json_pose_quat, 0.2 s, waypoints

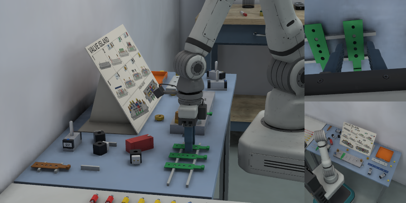R 276 290 19, 0 0 -100, 21 -98 0, 40. Camera -178 1516 566, 40 -86 -31, -91 -41 -2
{"arm": {"position": [0.276, 0.290, 0.019], "rotation": [0.001, 0.994, 0.108, -0.001], "gripper": 0.040}}

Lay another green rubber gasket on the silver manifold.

{"arm": {"rotation": [0.001, 0.994, 0.112, -0.001], "gripper": 0.000}}
